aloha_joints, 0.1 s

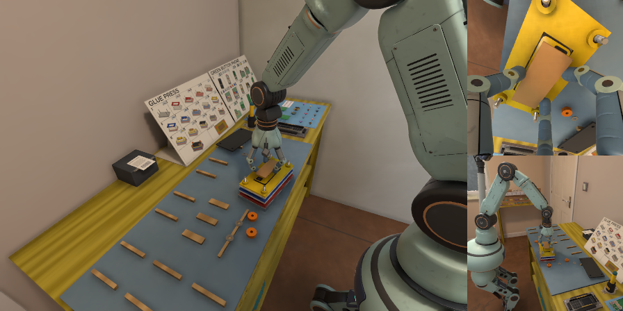R joints 22 18 115 5 39 -17, 381 -166 106, 0 -1 -100, 99 -15 0, 52, tips 0 -36 146, 28 16 146, -29 16 146. Torso joints 243. Base. Camera 160 396 575, 43 -70 -58, -87 -49 -5
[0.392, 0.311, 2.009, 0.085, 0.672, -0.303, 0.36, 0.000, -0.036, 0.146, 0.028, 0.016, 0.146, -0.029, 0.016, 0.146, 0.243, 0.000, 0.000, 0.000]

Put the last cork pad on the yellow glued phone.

[0.389, 0.325, 2.005, 0.074, 0.665, -0.291, 0.26, 0.000, -0.031, 0.145, 0.027, 0.013, 0.145, -0.027, 0.013, 0.146, 0.243, 0.000, 0.000, 0.000]
